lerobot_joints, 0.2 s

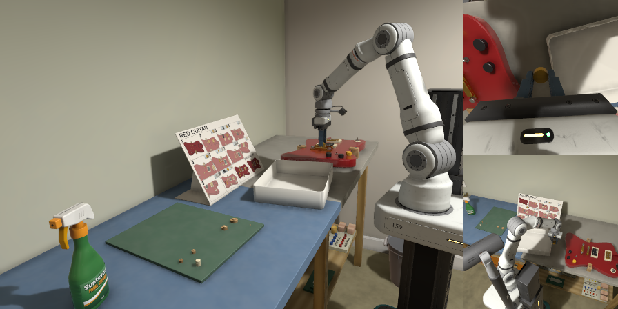R joints 111 18 108 0 54 -33, -112 -448 152, 1 0 -100, 98 20 1, 27. Torso joints 513. Base. Camera 1174 203 501, -70 -66 -26, -68 74 -5
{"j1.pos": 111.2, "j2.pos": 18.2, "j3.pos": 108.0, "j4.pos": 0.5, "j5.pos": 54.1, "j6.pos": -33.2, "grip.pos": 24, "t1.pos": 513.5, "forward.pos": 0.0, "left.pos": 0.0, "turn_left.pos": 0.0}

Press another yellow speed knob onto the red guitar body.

{"j1.pos": 117.8, "j2.pos": 23.1, "j3.pos": 101.9, "j4.pos": 0.2, "j5.pos": 54.8, "j6.pos": -39.1, "grip.pos": 16, "t1.pos": 513.5, "forward.pos": 0.0, "left.pos": 0.0, "turn_left.pos": 0.0}
